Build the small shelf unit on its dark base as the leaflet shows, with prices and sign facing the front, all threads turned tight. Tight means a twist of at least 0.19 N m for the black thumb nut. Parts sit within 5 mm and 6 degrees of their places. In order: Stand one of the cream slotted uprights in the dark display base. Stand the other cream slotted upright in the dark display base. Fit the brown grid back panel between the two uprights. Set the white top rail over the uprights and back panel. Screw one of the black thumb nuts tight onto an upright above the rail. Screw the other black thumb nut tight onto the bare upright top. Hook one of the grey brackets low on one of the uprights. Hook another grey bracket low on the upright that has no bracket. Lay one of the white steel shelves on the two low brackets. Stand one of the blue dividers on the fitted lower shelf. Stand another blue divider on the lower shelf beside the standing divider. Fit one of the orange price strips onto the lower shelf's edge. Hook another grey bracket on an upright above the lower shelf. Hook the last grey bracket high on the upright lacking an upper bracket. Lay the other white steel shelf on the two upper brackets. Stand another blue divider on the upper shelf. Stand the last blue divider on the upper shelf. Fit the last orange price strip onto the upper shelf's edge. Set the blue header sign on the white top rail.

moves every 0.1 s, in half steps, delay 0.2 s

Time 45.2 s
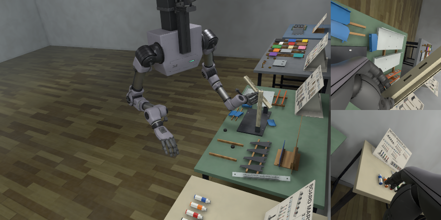C529 R484717526504596472559475423096t515488623i526605624m505606625r484606622l460602603e431684629 L651726687592475529499422438014t514469624i522439624m505440625r488441621l470442609e565681706

L523484514534518502500
L523486516534518502500
L521486515534518502500
L521486514534518502500
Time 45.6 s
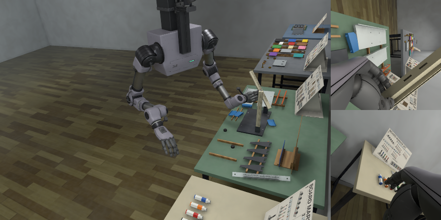C529 R484717526504596472559475423096t515488623i526605624m505606625r484606622l460602603e431684629 L655723689596472510491439421014t514469624i522439624m505440625r488441621l470442609e567678710

L521486512534518502500
L523488512532518502500
L523490512532518502500
L521492510532518504500
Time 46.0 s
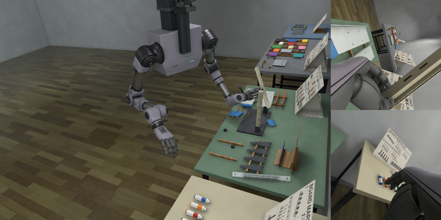C529 R484717526504596472559475423096t515488623i526605624m505606625r484606622l460602603e431684629 L660720691596474491480460410014t514469624i522440624m505440625r488441621l470442609e571674714

L520492507534518504500
L520494507534518504500
L520496505532518504500
L518498505530518504500
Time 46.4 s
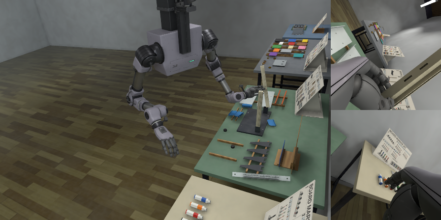C529 R484717526504596472559475423096t515488623i526605624m505606625r484606622l460602603e431684629 L664719692594481472469482407014t514469624i522440624m505440625r488441621l470442609e574670718

L516500503528516504500t503471489r500505498
L514500503522512504500
L510500501516510503500
hold
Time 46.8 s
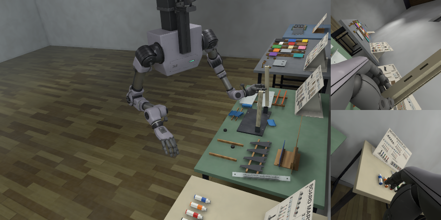C529 R484717526504596472559475423096t515488623i526605624m505606625r484606622l460602603e431684629 L668719693590492457457502410014t514469624i522440624m505440625r488441621l470442609e578666721

hold
L500498500500500500500
L502498500
hold
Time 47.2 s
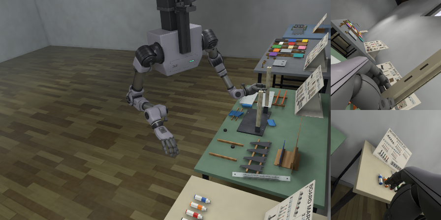C529 R484717526504596472559475423096t515488623i526605624m505606625r484606622l460602603e431684629 L669720693588496453453508412014t514469624i522440624m505440625r488441621l470442609e580664722

L502504500498502502500
L502508500498504504500
L502512502498504504500
L500514502498502504500t504470488i499513495m500511495
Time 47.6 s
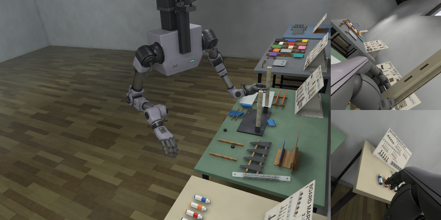C529 R484717526504596472559475423096t515488623i526605624m505606625r484606622l460602603e431684629 L669720693588496452452507412014t514469624i522440624m505440625r488441621l470442609e580664722

L500520500498502504500
L500526500
L500532500
L500534500
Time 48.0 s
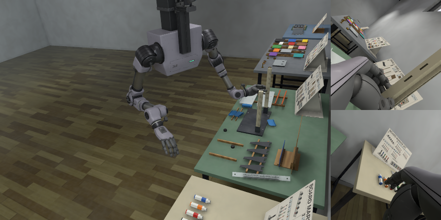C529 R484717526504596472559475423096t515488623i526605624m505606625r484606622l460602603e431684629 L669723693587498450450504413014t514469624i522440624m505440625r488441621l470442609e579665721

L500534500
L500532500
L500528500
L500520500
